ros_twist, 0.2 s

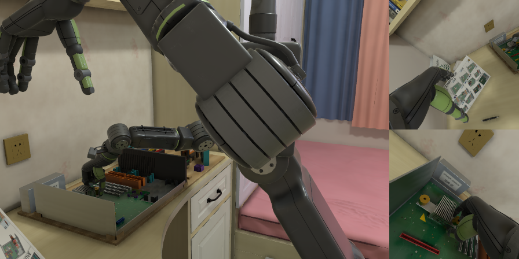R 553 -54 58, 0 0 -100, 98 -19 0, 17, tips 15 24 124, 15 69 125, 7 44 74, -10 40 66, -22 39 59. L 285 432 472, 0 -2 -100, -100 0 0, 96, tips 15 12 123, 21 -106 124, 4 -106 125, -13 -107 122, -28 -104 102. Base. Camera -54 852 531, 27 -93 -25, -96 -28 -1

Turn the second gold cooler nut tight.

right_twist: {linear: {x: 0.001, y: -0.122, z: 0.002}, angular: {x: 0.00, y: 0.00, z: 0.00}}
right_gripper: {position: 0.017}
right_thumb: {thumb_x: 0.000, thumb_y: 0.000, thumb_z: 0.000}
right_index: {index_x: 0.000, index_y: 0.000, index_z: 0.000}
right_middle: {middle_x: 0.000, middle_y: 0.000, middle_z: 0.000}
right_ring: {ring_x: 0.000, ring_y: 0.000, ring_z: 0.000}
right_little: {little_x: 0.000, little_y: 0.000, little_z: 0.000}
left_twist: {linear: {x: -0.002, y: -0.007, z: 0.003}, angular: {x: 0.00, y: 0.00, z: 0.00}}
left_gripper: {position: 0.096}
left_thumb: {thumb_x: 0.000, thumb_y: 0.000, thumb_z: 0.000}
left_index: {index_x: 0.000, index_y: 0.000, index_z: 0.000}
left_middle: {middle_x: 0.000, middle_y: 0.000, middle_z: 0.000}
left_ring: {ring_x: 0.000, ring_y: 0.000, ring_z: 0.000}
left_little: {little_x: 0.000, little_y: 0.000, little_z: 0.000}
cmd_vel: {linear: {x: 0.000, y: 0.000}, angular: {z: 0.00}}
